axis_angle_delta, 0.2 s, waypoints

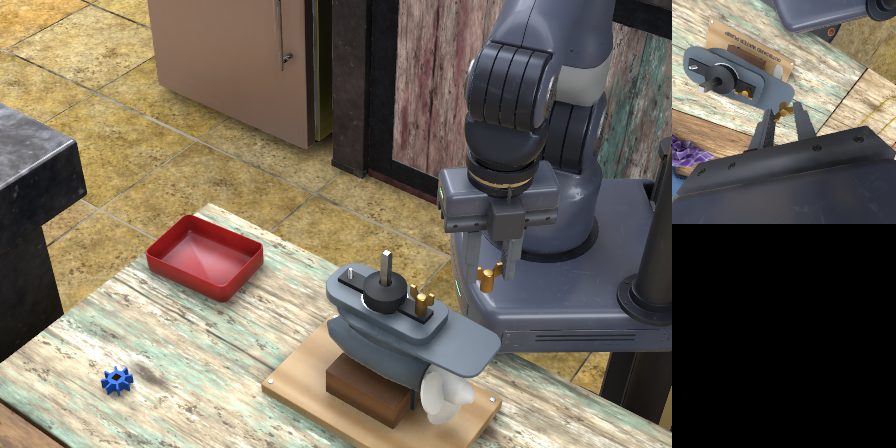R 182 285 1074, -1 0 -100, -100 -10 1, 28. Camera 351 1047 1790, -1 -76 -65, -100 1 0

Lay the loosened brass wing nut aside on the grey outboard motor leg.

position: -0.6 0.3 -3.9; rotation: 0.00 0.02 -1.00 9.8; gripper: 0.0
